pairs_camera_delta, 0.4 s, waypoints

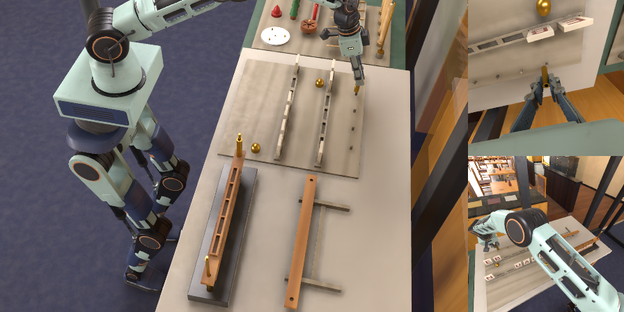R 399 -250 1561, 34 65 68, 20 -76 62, 15. Base. Camera 1145, 0 -63 -77

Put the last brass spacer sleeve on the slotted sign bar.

position x=-77 y=+68 z=-105 rotation rx=+0.1 ry=-0.1 rz=+0.1 grip=-15 | base forward=+0 left=+0 turn_left=+0.0
